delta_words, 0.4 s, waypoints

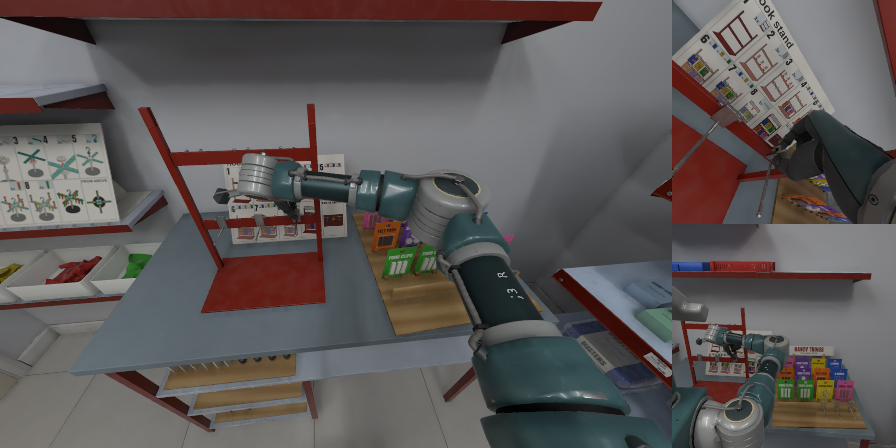R -114 365 506, 26 95 17, -10 -14 98, 2, tips 16 35 124, 16 59 125, 7 45 62, -10 43 55, -22 42 51. Base. Camera 571, 0 63 78, 100 0 0

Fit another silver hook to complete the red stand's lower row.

R down 10 away 1 close 2t501512496i502489496m500500500r500500500l501499501 B500500500
